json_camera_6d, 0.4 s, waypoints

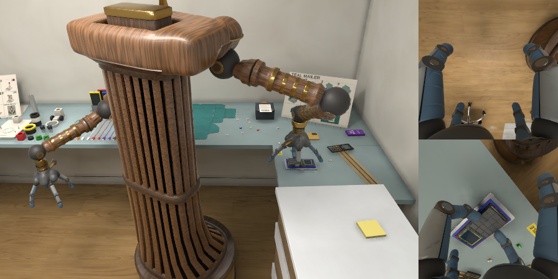R 456 115 1818, 4 85 52, 7 -52 85, 47, tips 0 -34 164, 132 0 168, 0 33 163, -133 0 168. L -859 306 1883, 4 85 52, 75 -37 55, 195, tips 0 110 179, 110 0 179, 0 -110 179, -110 0 179. Base. Camera 1866, -4 -85 -52
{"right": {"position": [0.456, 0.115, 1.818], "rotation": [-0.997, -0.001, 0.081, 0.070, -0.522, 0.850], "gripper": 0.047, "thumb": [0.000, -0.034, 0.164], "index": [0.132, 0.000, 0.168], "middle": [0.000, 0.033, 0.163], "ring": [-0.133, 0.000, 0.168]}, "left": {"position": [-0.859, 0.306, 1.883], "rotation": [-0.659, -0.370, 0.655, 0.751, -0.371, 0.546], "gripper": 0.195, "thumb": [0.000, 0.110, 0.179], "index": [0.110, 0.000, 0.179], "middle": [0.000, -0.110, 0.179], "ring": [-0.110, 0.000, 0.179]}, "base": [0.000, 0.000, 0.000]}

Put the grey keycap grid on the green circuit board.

{"right": {"position": [0.456, 0.120, 1.820], "rotation": [-0.997, -0.001, 0.082, 0.070, -0.522, 0.850], "gripper": 0.032, "thumb": [0.000, -0.033, 0.163], "index": [0.133, 0.000, 0.167], "middle": [0.000, 0.030, 0.161], "ring": [-0.132, 0.000, 0.168]}, "left": {"position": [-0.859, 0.306, 1.883], "rotation": [-0.659, -0.370, 0.655, 0.751, -0.371, 0.547], "gripper": 0.195, "thumb": [0.000, 0.110, 0.179], "index": [0.110, 0.000, 0.179], "middle": [0.000, -0.110, 0.179], "ring": [-0.110, 0.000, 0.179]}, "base": [0.000, 0.000, 0.000]}
